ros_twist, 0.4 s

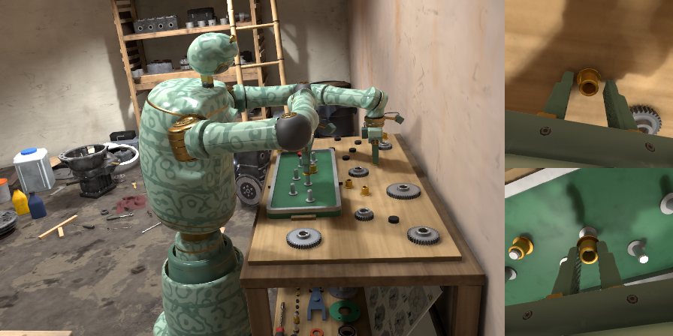R 418 -55 96, -1 0 -100, -9 -100 0, 21. L 655 138 39, 0 0 -100, -10 -100 0, 38. Base. Camera 471 -1356 617, -16 92 -36, 99 13 -11

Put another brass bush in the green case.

right_twist: {linear: {x: -0.002, y: 0.001, z: -0.050}, angular: {x: 0.00, y: 0.00, z: 0.00}}
right_gripper: {position: 0.000}
left_twist: {linear: {x: 0.000, y: 0.001, z: -0.005}, angular: {x: 0.00, y: 0.00, z: 0.00}}
left_gripper: {position: 0.000}
cmd_vel: {linear: {x: 0.000, y: 0.000}, angular: {z: 0.000}}
